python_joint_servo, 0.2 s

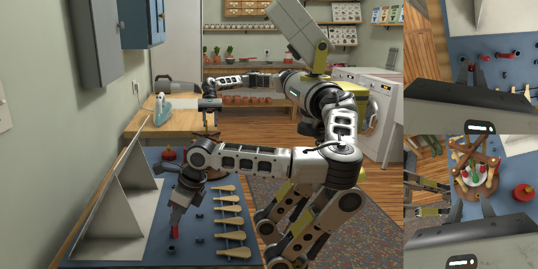R joints 70 69 -72 107 -59 66 -61, 411 -188 162, 0 71 -70, 100 0 0, 39. L joints 67 67 -68 86 -98 70 -1, 525 403 100, 33 -10 -94, -31 -95 0, 13. Torso joints 368. Base. Camera 461 1005 562, -1 -94 -35, -100 1 0
right.servo_j([1.227, 1.205, -1.262, 1.874, -1.022, 1.143, -1.063])
right.gripper.move(0.039)
left.servo_j([1.176, 1.174, -1.190, 1.497, -1.716, 1.219, -0.026])
left.gripper.move(0.013)
torso.move(0.368)
base.move(0.000, 0.000, 0.000)

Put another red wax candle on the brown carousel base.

left.servo_j([1.165, 1.220, -1.183, 1.684, -1.707, 1.235, -0.007])
left.gripper.move(0.001)
